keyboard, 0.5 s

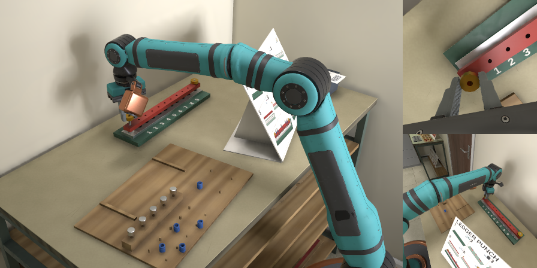R -232 789 1300, 0 100 0, 85 0 52, 28. Base. Camera 878, 0 55 83, 100 0 0

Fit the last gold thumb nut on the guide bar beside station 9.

> f11 x28
